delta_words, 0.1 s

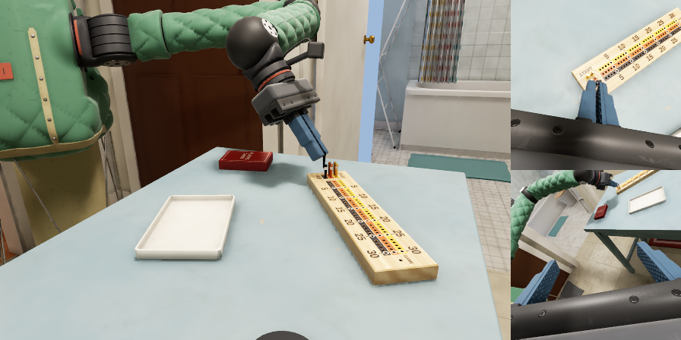R -520 -20 479, 85 39 36, 22 36 -91, 110. L 94 180 561, 48 79 -39, -63 0 -78, 4. Camera 1038, -1 35 94, 100 3 0

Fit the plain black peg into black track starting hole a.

R right 0 tipaway 0 L down 1 tipaway 0 close 3
